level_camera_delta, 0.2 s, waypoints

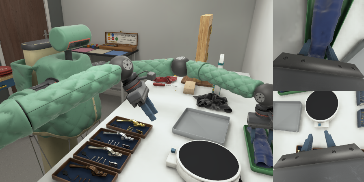R 63 372 666, 56 82 -11, -20 0 -98, 40. L 520 520 704, 10 99 -4, -93 10 36, 49. Base. Camera 558, 0 39 92, 100 0 0

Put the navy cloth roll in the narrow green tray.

R500500500 L500504499500500500492 B500500500
